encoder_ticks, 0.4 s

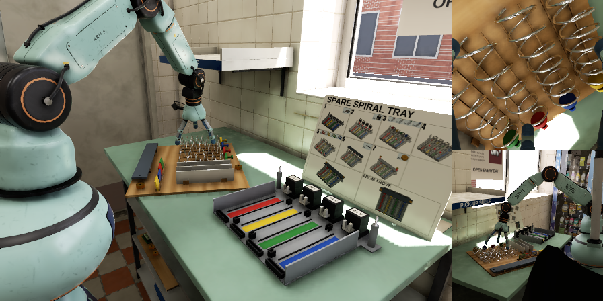R joints -30 47 86 10 31 21, 522 347 98, 13 22 -97, 99 1 13, 142, tips 0 -82 147, 71 41 147, -71 41 147. Torso joints 313. Base. Camera 8 -653 451, 52 78 -35, 83 -56 0
1704,2582,3024,2159,2397,2286,142,0,-82,147,71,41,147,-71,41,147,313,0,0,2048

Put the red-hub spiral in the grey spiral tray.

1699,2597,2998,2134,2421,2307,142,0,-82,147,70,41,147,-71,41,147,313,0,0,2048
